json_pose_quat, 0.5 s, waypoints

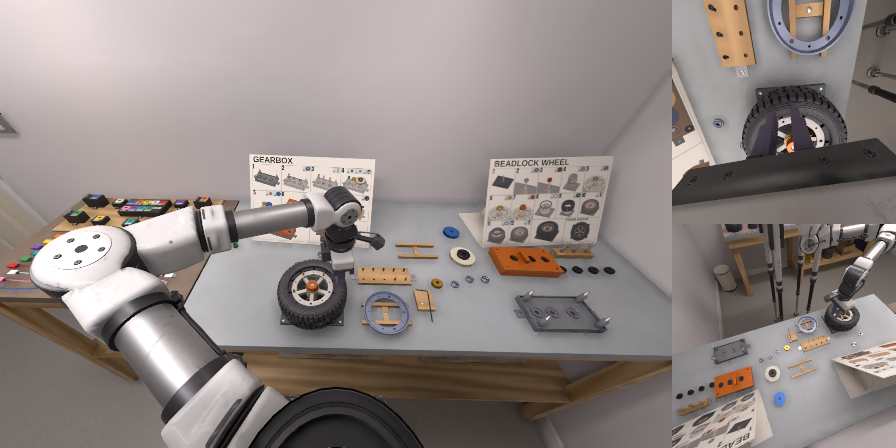R 628 -9 113, 0 0 -100, -99 -13 0, 18. Base. Head 0 42. Camera 254 0 627, 74 0 -67, 0 -100 0
{"arm": {"position": [0.628, -0.009, 0.113], "rotation": [0.001, -0.752, 0.659, 0.001], "gripper": 0.018}, "base": [0.000, 0.000, 0.000], "head": [0.001, 0.731]}

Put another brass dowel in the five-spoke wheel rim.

{"arm": {"position": [0.678, -0.159, 0.062], "rotation": [-0.001, -0.714, 0.700, 0.000]}}
